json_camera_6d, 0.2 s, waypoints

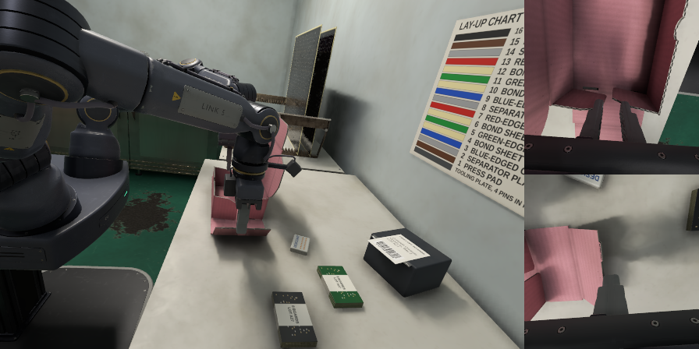R -43 111 582, -14 92 37, 16 39 -91, 0. L -90 -25 881, -13 92 37, -98 -6 -20, 22. Base. Camera 392, 14 -92 -37
{"right": {"position": [-0.043, 0.111, 0.582], "rotation": [0.978, 0.069, 0.198, 0.157, 0.386, -0.909], "gripper": 0.000}, "left": {"position": [-0.090, -0.025, 0.881], "rotation": [0.160, 0.390, -0.907, -0.978, -0.062, -0.199], "gripper": 0.022}, "base": [0.000, 0.000, 0.000]}

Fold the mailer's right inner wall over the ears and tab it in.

{"right": {"position": [-0.039, 0.116, 0.565], "rotation": [0.979, 0.063, 0.196, 0.155, 0.401, -0.903], "gripper": 0.000}, "left": {"position": [-0.090, -0.018, 0.885], "rotation": [0.160, 0.391, -0.906, -0.978, -0.062, -0.199], "gripper": 0.023}, "base": [0.000, 0.000, 0.000]}
